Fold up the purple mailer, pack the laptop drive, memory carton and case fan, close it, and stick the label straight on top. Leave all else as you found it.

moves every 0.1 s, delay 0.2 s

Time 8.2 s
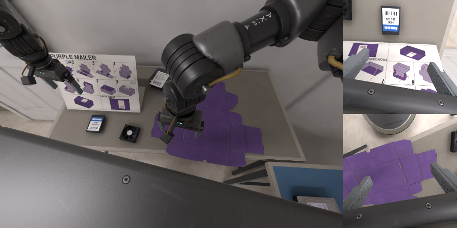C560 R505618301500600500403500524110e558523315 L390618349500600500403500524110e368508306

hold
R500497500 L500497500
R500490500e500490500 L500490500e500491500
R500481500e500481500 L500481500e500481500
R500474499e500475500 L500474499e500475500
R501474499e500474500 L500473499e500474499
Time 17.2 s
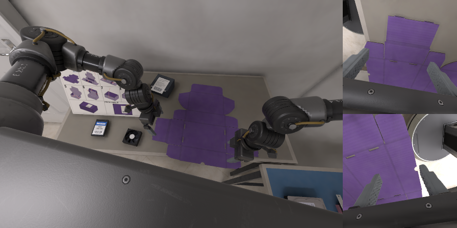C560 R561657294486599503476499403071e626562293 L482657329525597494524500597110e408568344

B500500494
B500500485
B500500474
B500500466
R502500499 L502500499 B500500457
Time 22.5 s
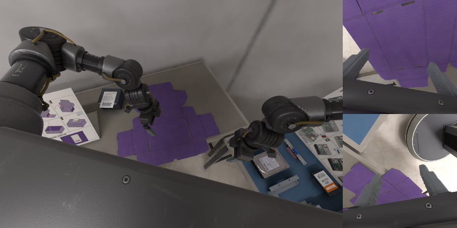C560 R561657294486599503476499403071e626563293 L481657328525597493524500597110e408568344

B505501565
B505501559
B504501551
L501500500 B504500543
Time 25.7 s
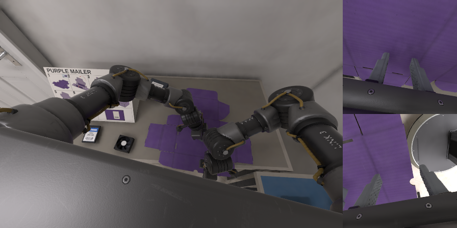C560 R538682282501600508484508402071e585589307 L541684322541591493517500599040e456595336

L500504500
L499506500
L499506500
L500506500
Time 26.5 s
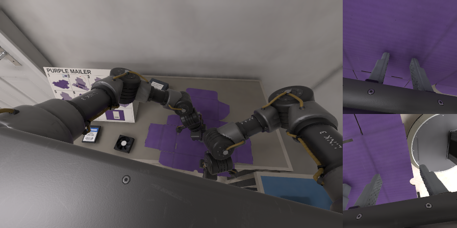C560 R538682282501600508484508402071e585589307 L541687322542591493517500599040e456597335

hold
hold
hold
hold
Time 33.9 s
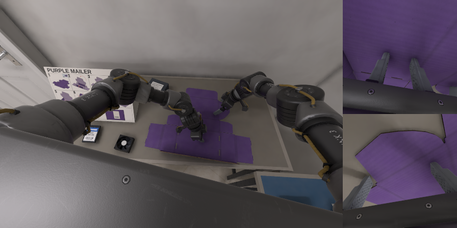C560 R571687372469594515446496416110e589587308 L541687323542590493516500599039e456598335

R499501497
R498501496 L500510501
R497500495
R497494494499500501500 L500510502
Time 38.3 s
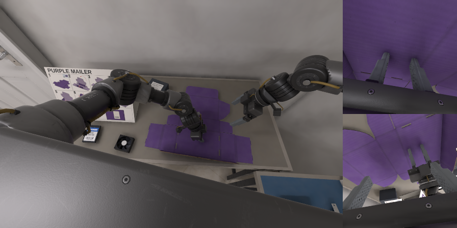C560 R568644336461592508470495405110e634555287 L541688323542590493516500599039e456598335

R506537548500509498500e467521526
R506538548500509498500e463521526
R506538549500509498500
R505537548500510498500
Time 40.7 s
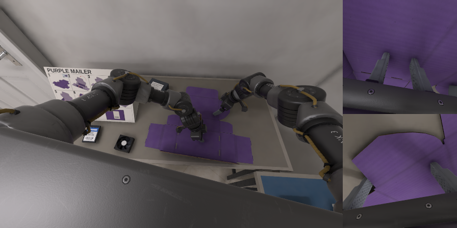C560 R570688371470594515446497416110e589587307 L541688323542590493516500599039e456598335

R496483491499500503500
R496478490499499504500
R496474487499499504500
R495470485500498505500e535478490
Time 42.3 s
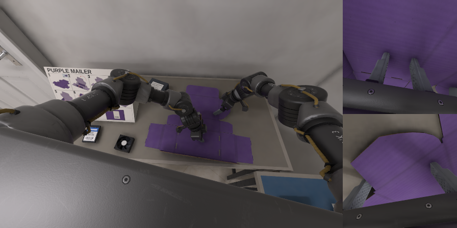C560 R570687372467593515447495415110e590587308 L541687323542590493516500599039e456598335

R499482494501499502500
R499470493499499501500
R499460489499498501500e536467495
R499452485499497500500
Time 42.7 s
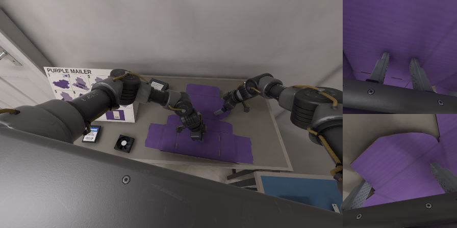C560 R570683370463591518449496414110e598585305 L541687323542590493516500599039e456598335

R499449480499495500500
R499449475499494500500
R499451468499493501500
R498452461499492501500
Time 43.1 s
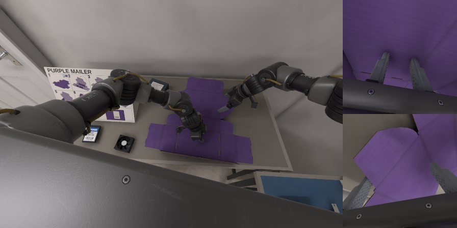C560 R570664364463592516452496412110e612572302 L541688323542590493516500599039e456598335

R497457454499490501500 L500510500
R497462448499489501500e531473475
R496469444499488501500e528477475
R497476444499489500500e525482473
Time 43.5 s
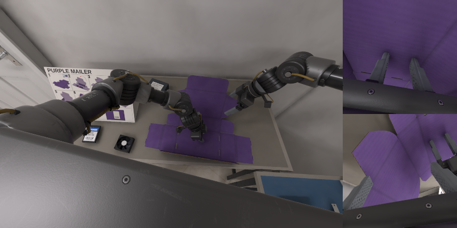C560 R568646348461591512462496408110e626561294 L541688323542590493516500599039e456598335

R498486456499491500500e517490481
R499494477
R500500494499498501500
hold
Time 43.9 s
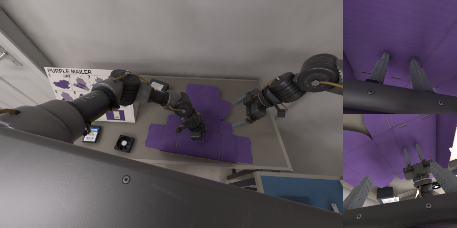C560 R567638329460592507474496403110e636554284 L541688323542590493516500599039e456598335

hold
hold
hold
R505511520500503500500
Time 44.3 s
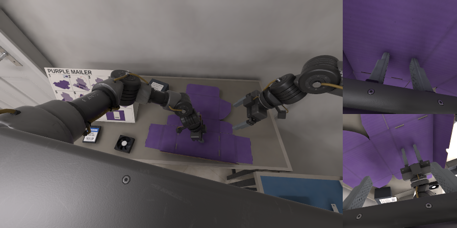C560 R567638328460591506475495403110e637554283 L541689323542590493516500599039e456598335

R509521538500507500500
R512528550500509500500
R512528552500509500500
R512528551500509500500
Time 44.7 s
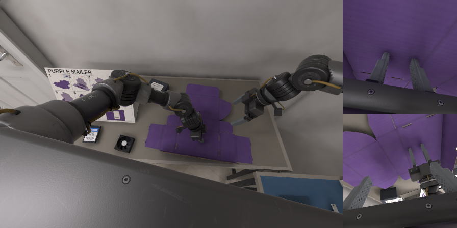C560 R569643336460591508470495405110e634556286 L541689323542590493516500599039e456598335

R512528550500510500500
R512529549501510500500
R510532546501509500500e468518524
R506538538501507499500
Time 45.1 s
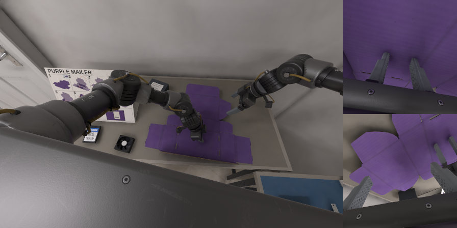C560 R573653355461591512459494409110e625563294 L541689323542590493516500599039e456598335

R501546529500505499500
R497551521500504499500
R495552516501504500500
R492544510
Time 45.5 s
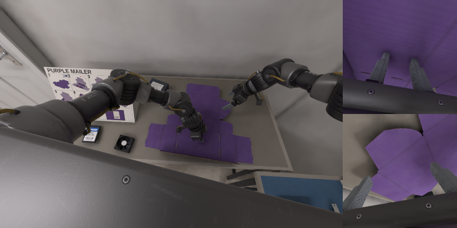C560 R575667368462591515451495413110e612571302 L541688323542590493516500599039e456598335

R490535505
R491521501
R495509498
R497496495
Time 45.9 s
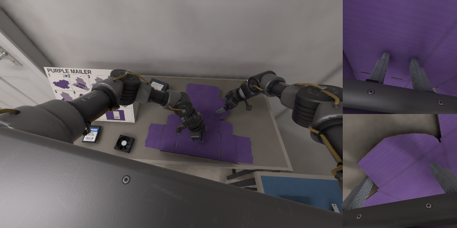C560 R571683371463591517449495414110e598584305 L541688323542590493516500599039e456598335

R498485492500499500500
R497476488499498500500
R497470485499497500500
R496465481499496501500
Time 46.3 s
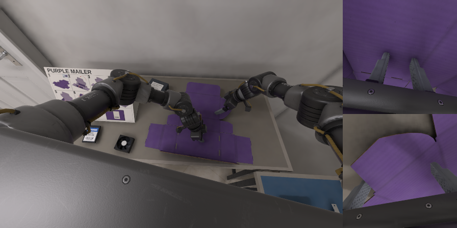C560 R570680369463591518449497414110e601583304 L541688323542590493516500599039e456598335

R496462476499494501500e533471489
R496461471498493501500e531469488
R496461466498492501500
R496462461498491501500
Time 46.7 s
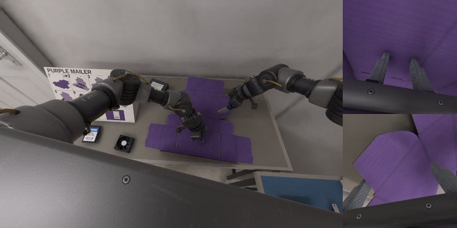C560 R570666363463591517453497412110e614574301 L541688323542590493516500599039e456598335

R496464456499490501500
R496468451499489501500
R496471447499488501500
R496477444498488500500e524483476
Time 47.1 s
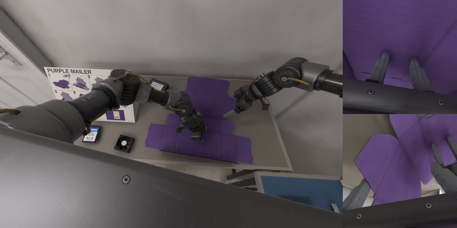C560 R568651348461591513463497407110e626564294 L541688323542590493516500599039e456598335

R497483448498489500500e519486480
R498491465e512491487
R500498486499497501500
hold
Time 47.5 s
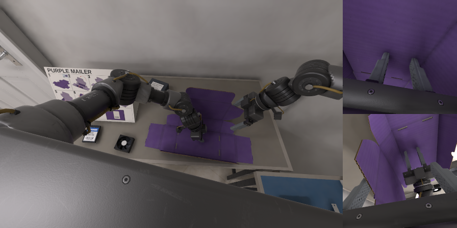C560 R567642328460592506476497403110e636557285 L541688323542590493516500599039e456598335

hold
R500501501
hold
R501505511499501500500
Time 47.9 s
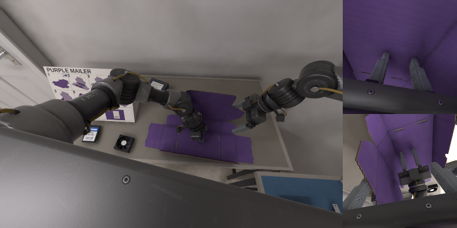C560 R567641326460591506478496403110e637556283 L541687323542590493516500599039e456597335

R504511531499504500500
R505519547499507500500
R505524553500509500500
R505528552500510500500
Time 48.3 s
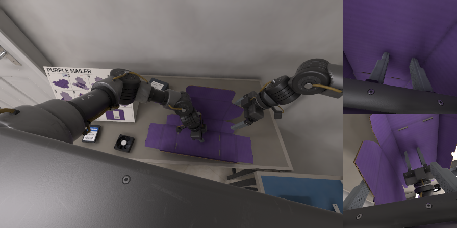C560 R567643333460591506475495403110e635557285 L541687323542590493516500599039e456597336

R505531550500511500500e472518523
R504535546500511500500e470520522
R504540543501510500500
R504544539501509500500 L495502500500500501505
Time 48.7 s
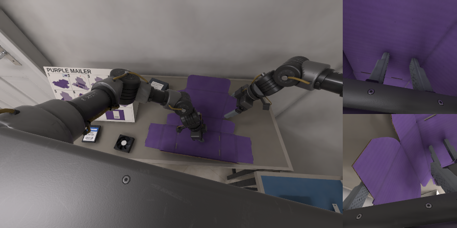C560 R569654351461591511462495408110e626563294 L541687323542590493516500599039e456598335

R504546537500508500500 L488488500
R503537528500506499500 L473482500500500502517e475486512
R500520515 L457483501e462486513
L443493501501500502513e452490510
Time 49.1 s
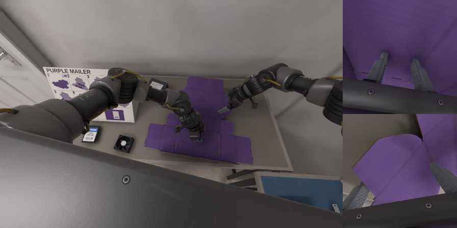C560 R569671365462591515452494412110e611574301 L538685322541591493516500599051e453597335

R500500500 L439499500501500503500e448493507
L440499501500500503513e449493504
L441500502500500503500e449492501
L440500502500500503513e448490499
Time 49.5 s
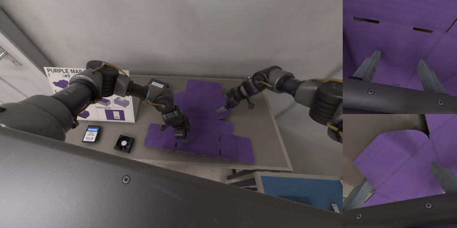C560 R570674368463591516451495413110e606578304 L518682323539592494516499599077e438593340

L439500501500500503500
L442504501500500503504
L446514503
L459518503
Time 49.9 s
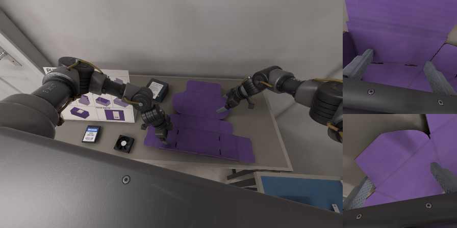C560 R570674368463591516451495413110e606578303 L494682323535593494516500599100e418589339

L478516503
L494510501
L500508500
L501507500
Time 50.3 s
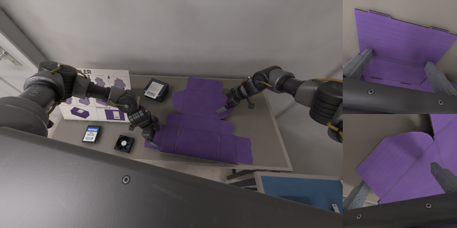C560 R570674368463592516451496413110e607578303 L481688325534594494516500599100e404590335

hold
L501507500
hold
hold
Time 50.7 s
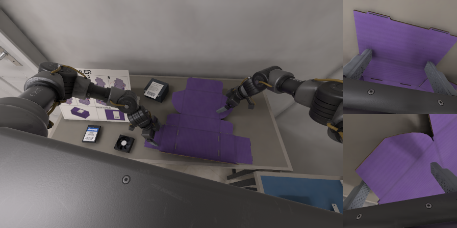C560 R570674368463591516451496413110e606578304 L481688325534594494516500599100e403590335

R498485489500498500500 L500508499
R496470477500496500500 L500509499
R496460468500494501500 L500510499
R496462465499493501500
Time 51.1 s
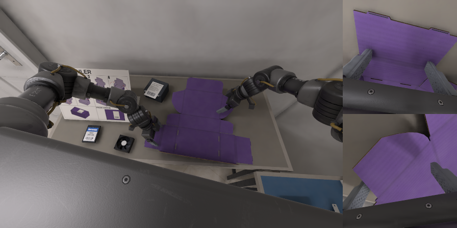C560 R569671365463591516452496412110e608577303 L481688325534594494516500599100e404590335

R496467462498491502500e530475483 L499511498
R497471463496490504500 L499512498
R501477466493490509500
R504483469489491514500
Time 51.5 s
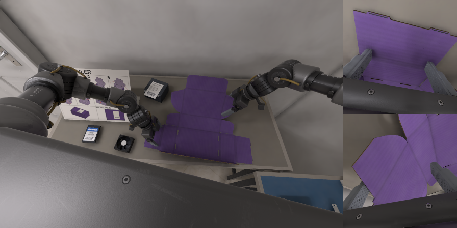C560 R568656353460591513461496408110e622567296 L481688325534594494516500599100e403590335

R506486471488491517500
R506489472489491518500
R504495471493492519500
R501503468497492520500
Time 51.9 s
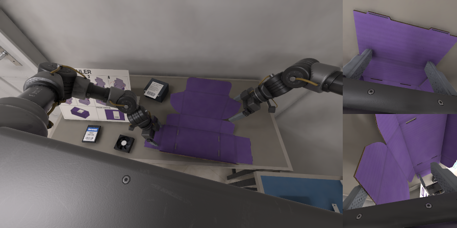C560 R569649340444583496475478406110e628563291 L481688325535594494516500599100e403590335

R499510467502493520500
R498514466505493520500
R497518465509491518500
R496521464511490515500
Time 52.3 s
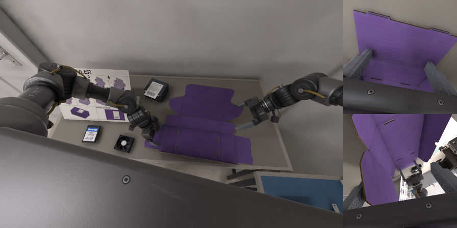C560 R570650328426566488491473404110e634569283 L481688325535594494516500599100e403590335

R495522461514490509500
R494523456514492504500e514510472
R493523454512494501500
R492524454509497499500
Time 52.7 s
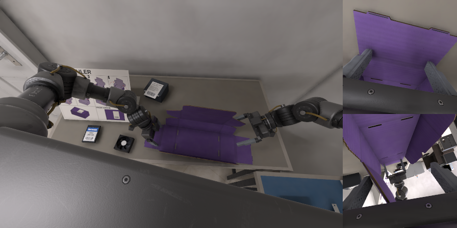C560 R569657314417555489506489401110e639577273 L481688325534594494516500599100e403590335

R492527457
R493529460
R495526471
R497520482
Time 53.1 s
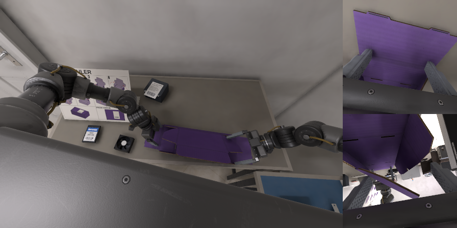C560 R566667296418556492510500400110e644581261 L481688325534594494516500599100e403590335

R498512491
R498506496499500500500
hold
hold
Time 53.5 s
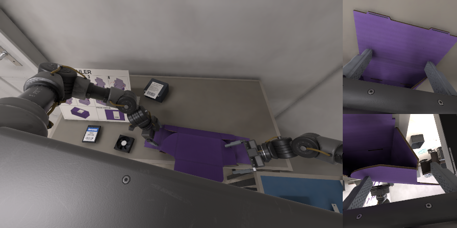C560 R565673290417556493509502400110e644585257 L481688325535594494516500599100e403590335

hold
hold
hold
hold
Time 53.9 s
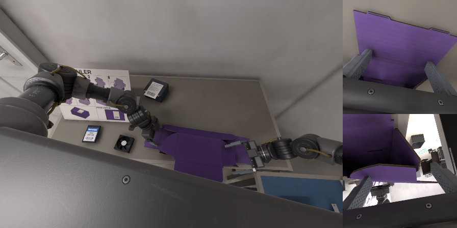C560 R565673290417556493509501400110e644585257 L481688325534594494516500599100e403590335

hold
hold
hold
hold
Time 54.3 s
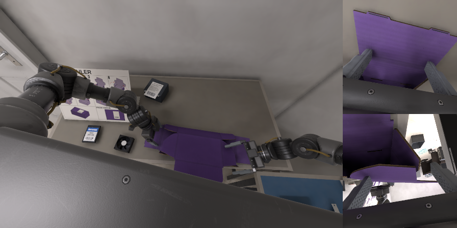C560 R565673290417556493509501400110e644585257 L481688325534594494516500599100e403590335

R502487512
R505474524497499500500
R507467537496500500500
R507471540493500500500e495482526
